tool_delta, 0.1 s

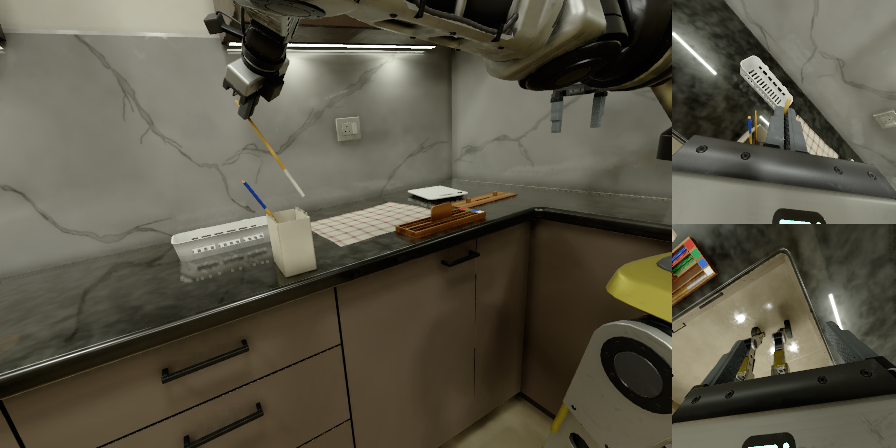R 613 42 828, 0 100 0, 98 0 21, 110. L -171 -68 649, -50 52 69, 56 -41 72, 4. Camera 1139, -3 27 96, 99 11 0

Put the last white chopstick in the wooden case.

R500500500 L464536496504489482496
